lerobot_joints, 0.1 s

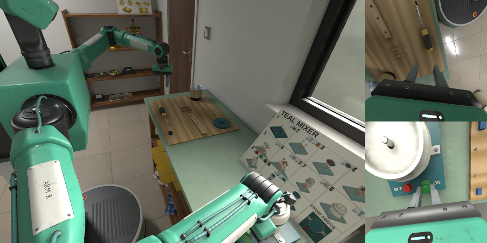R joints 83 78 -91 93 86 -74 16, 568 -560 75, 15 0 -99, 0 -100 0, 22. L joints 114 56 -113 109 102 -84 -69, 548 302 190, 0 1 -100, -88 48 0, 40. Torso joints 604. Base. Camera 275 -729 647, 30 76 -57, 94 -35 3
{"right_j1.pos": 83.0, "right_j2.pos": 77.8, "right_j3.pos": -90.6, "right_j4.pos": 92.9, "right_j5.pos": 85.7, "right_j6.pos": -74.1, "right_j7.pos": 15.6, "right_grip.pos": 20, "left_j1.pos": 114.4, "left_j2.pos": 55.8, "left_j3.pos": -112.6, "left_j4.pos": 109.2, "left_j5.pos": 101.6, "left_j6.pos": -84.0, "left_j7.pos": -68.6, "left_grip.pos": 36, "t1.pos": 603.5, "forward.pos": 0.0, "left.pos": 0.0, "turn_left.pos": 0.0}

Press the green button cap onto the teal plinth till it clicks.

{"right_j1.pos": 81.7, "right_j2.pos": 77.5, "right_j3.pos": -90.9, "right_j4.pos": 92.6, "right_j5.pos": 85.2, "right_j6.pos": -72.3, "right_j7.pos": 15.7, "right_grip.pos": 13, "left_j1.pos": 114.4, "left_j2.pos": 55.8, "left_j3.pos": -112.6, "left_j4.pos": 109.2, "left_j5.pos": 101.6, "left_j6.pos": -84.0, "left_j7.pos": -68.6, "left_grip.pos": 36, "t1.pos": 603.6, "forward.pos": 0.1, "left.pos": 0.0, "turn_left.pos": 0.0}
